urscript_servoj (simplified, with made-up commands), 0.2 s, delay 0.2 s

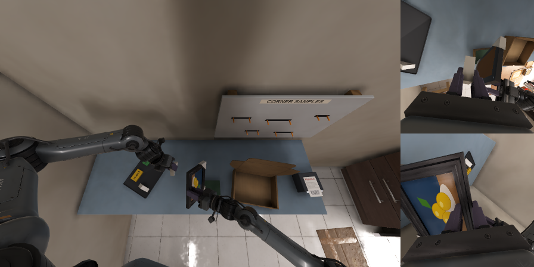R joints 16 35 -76 100 -12 1 64, 274 79 219, 15 91 -40, -67 39 64, 26. L joints 57 60 -87 117 -58 -12 -40, 352 198 281, -1 -34 -94, 6 -94 34, 22. Torso joints 744. Base. Head 15 63. Camera 221 17 1007, 44 12 -89, 26 -96 0
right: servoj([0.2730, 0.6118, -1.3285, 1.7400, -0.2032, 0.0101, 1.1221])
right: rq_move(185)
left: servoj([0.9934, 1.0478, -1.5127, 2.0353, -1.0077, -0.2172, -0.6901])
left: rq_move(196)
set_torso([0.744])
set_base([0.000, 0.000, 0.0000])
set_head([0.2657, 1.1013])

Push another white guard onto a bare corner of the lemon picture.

right: servoj([0.2726, 0.6128, -1.3290, 1.7416, -0.2006, 0.0100, 1.1175])
right: rq_move(255)
left: servoj([1.0580, 0.9215, -1.4816, 2.0924, -1.1049, -0.1988, -0.6742])
left: rq_move(203)
set_head([0.2677, 1.1014])
